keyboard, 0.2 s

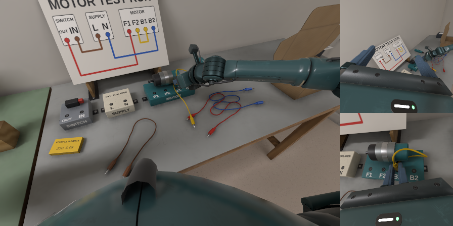R 33 364 497, -45 64 63, 81 -1 59, 11. L -301 -14 205, 36 7 93, 83 43 -35, 110. Base. Head -9 49. Camera 445, 0 75 66, 100 0 0

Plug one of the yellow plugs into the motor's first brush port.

R> f10 x11
